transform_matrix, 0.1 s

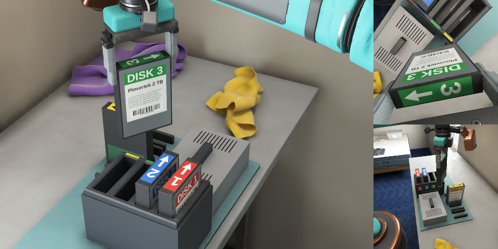R 584 -298 296, 0 -1 -100, 83 55 0, 101. Camera 420 631 839, 7 -81 -58, -100 -9 0
matrix: -0.551 0.834 0.000 0.584 0.834 0.551 -0.008 -0.298 -0.007 -0.004 -1.000 0.296; gripper: 0.101

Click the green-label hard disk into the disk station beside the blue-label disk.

matrix: -0.828 0.560 0.000 0.584 0.560 0.828 0.002 -0.224 0.001 0.002 -1.000 0.284; gripper: 0.091
